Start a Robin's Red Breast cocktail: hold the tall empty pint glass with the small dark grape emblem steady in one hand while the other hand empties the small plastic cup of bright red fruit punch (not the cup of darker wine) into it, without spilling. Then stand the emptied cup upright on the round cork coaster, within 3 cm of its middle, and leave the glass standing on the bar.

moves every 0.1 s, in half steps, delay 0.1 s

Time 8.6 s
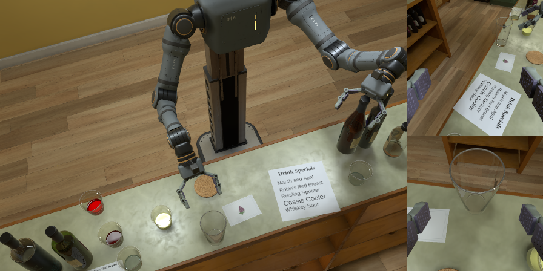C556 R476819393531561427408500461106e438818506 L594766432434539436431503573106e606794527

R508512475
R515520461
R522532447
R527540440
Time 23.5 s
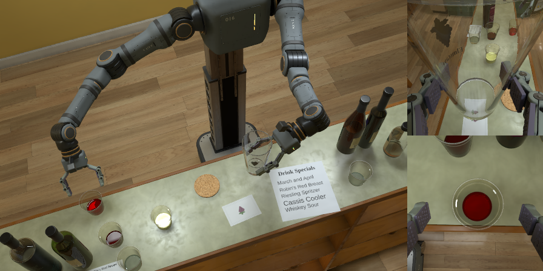C556 R369828413517581443404501472105e395778520 L517780407415535461458500591070e563782508

hold
hold
hold
R503500508500502500500
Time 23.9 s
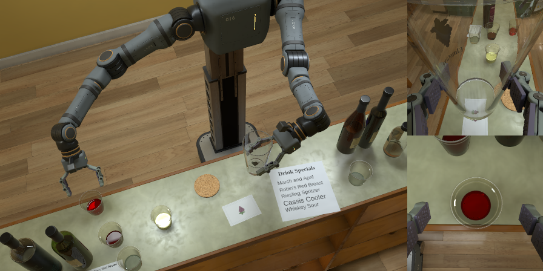C556 R369828413516581443404500473105e395778520 L518780407415535461458500591070e563782508

R504510506
R504524502498504500500
R504540498498506500500
R504556494498506500500
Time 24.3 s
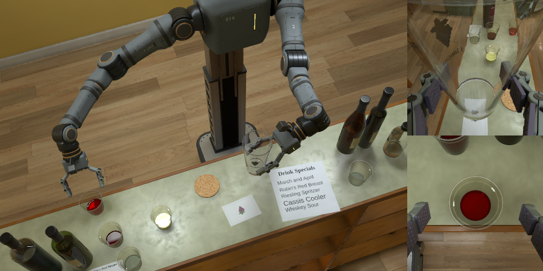C556 R369831412516581443403500474105e395780519 L518780407415535461458500591070e563782508

R507568490500506502500
R509570487
R511566485
R509552487
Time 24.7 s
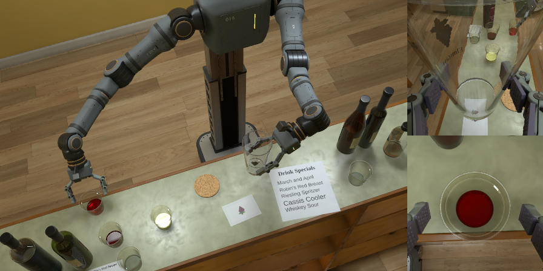C556 R369842410514581443403500477105e400787516 L517780407415535461458500591070e563782509

R509540493
R506524496
R506514502
hold
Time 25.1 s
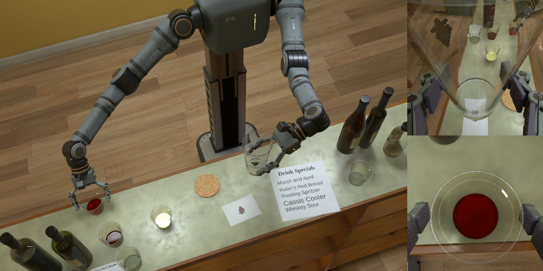C556 R370849407514581443403500477105e405791510 L518780407415535461458500591070e563782509

hold
hold
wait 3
R505494508
hold
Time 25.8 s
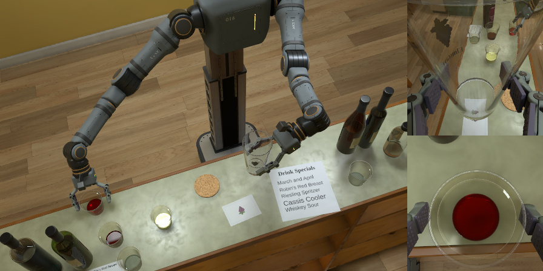C556 R370850407513581443403500477105e406792509 L518780407415535461458500591070e563782509

hold
R503494508
hold
hold
R504494506500500500469
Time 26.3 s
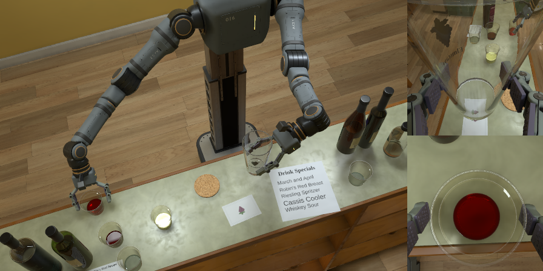C556 R370850407513581443403500477105e405792510 L518780407415535461458500591070e563782508

hold
hold
hold
hold
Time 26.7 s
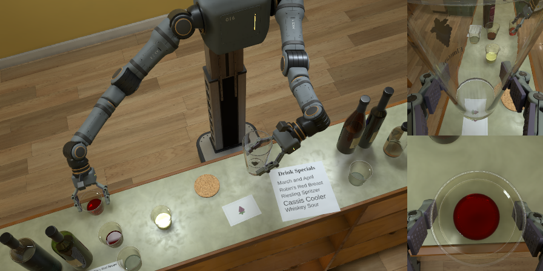C556 R370850407513581443403500477086e406792509 L518780407415535461458500591070e563782508

hold
hold
hold
hold
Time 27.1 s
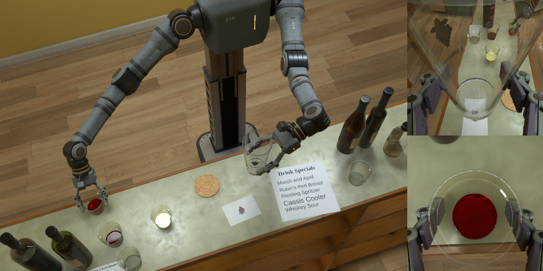C556 R370849407513581443403500477076e406792509 L518780407415535461458500591070e563782508

R504492506
R504484506
R508468507498498500500
R516452505498496502500
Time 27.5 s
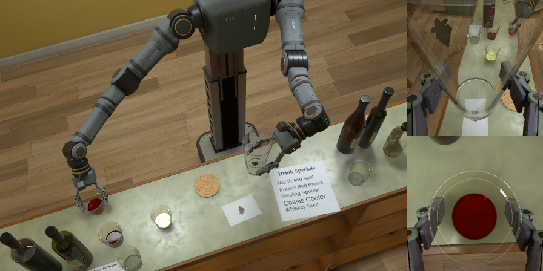C556 R370849407513581443403500477076e405792510 L518780407415535461458500591070e563782508

R536434503498492504500
R556422500498488506500
R581416496498484506500
R599414495495480508500
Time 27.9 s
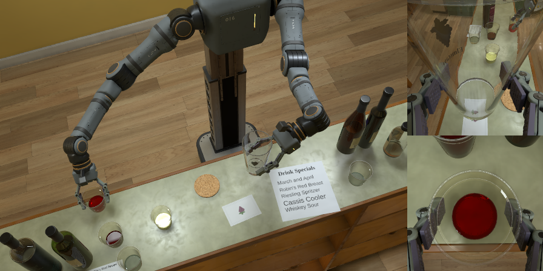C556 R376839406514581442404497473076e401789514 L517780407415535461458500591070e563782509

R609416492495478508500
R613416492495476510500
R613416492495476510500
R611416492495476510500
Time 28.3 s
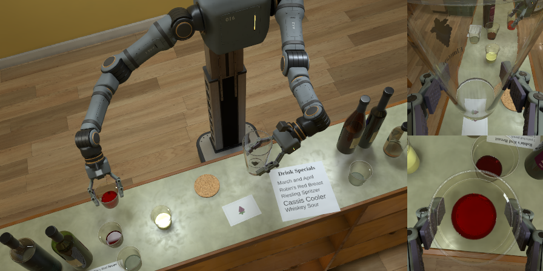C556 R393826404517580443408492461076e397784518 L518780407415535461458500591070e563782508

R611414492495476510500
R611416492495476510500
R611416492495476510500
R609418492495476510500
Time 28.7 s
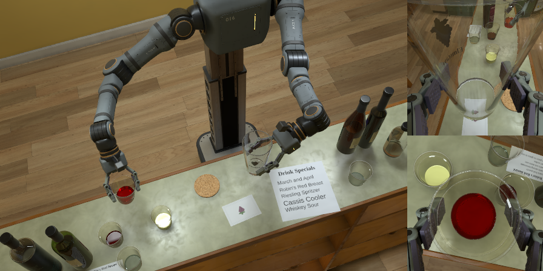C556 R411813402519580444415485450076e399785515 L518780407415535461458500591070e563782508

R609416490497476508500
R609418490497478508500
R609418490495478508500
R607420492495478510500
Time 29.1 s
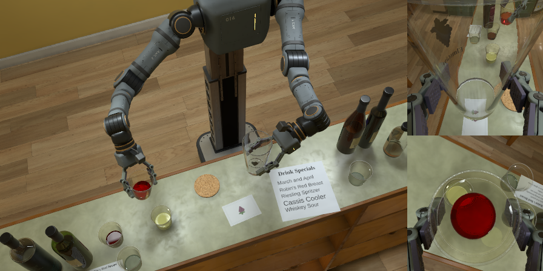C556 R429800400523580445423480439076e409791505 L518780407415535461458500591070e563782509

R605420492495480510500
R603422492497480510500
R601422492497480508500
R601424492497480508500
